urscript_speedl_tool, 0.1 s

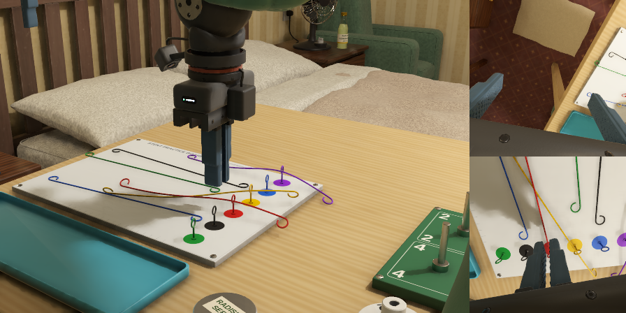R -22 273 663, 0 100 0, 49 0 87, 7. L -359 115 909, 0 100 0, 91 0 -42, 110. Camera 329, 0 35 94, 100 0 0

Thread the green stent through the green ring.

speedl(in_tool([0.184, 0.018, 0.006, -0.01, 0.02, 0.10]), a=5) # right
rq_move(235) # right
speedl(in_tool([0.004, 0.002, 0.004, 0.00, 0.00, 0.00]), a=5) # left
rq_move(0) # left
